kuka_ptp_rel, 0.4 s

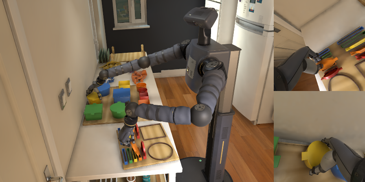R joints 68 21 -66 33 38 -54 52, 764 -334 61, 1 1 -100, 85 -52 0, 96, tips 17 -10 123, 21 111 121, 4 108 123, -13 106 121, -28 104 103. L joints 69 60 -77 93 75 -73 40, 528 321 111, -41 -12 -90, -90 -6 42, 0, tips 15 -40 124, 23 -51 125, 6 -51 125, -10 -43 56, -22 -42 51. Torso joints 782. Base. Camera 563 1279 894, -7 -89 -45, -99 11 -5

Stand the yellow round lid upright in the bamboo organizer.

R: PTP_REL {A1 -2.44, A2 5.16, A3 -3.24, A4 10.44, A5 -6.04, A6 3.14, A7 11.56}
R: GRIP(90.0)
R: SET_thumb({thumb_x -1.0, thumb_y -0.3, thumb_z -0.1})
R: SET_middle({middle_x 0.3, middle_y -0.9, middle_z 0.9})
L: PTP_REL {A1 -4.46, A2 8.50, A3 0.17, A4 15.13, A5 -14.62, A6 10.58, A7 12.23}
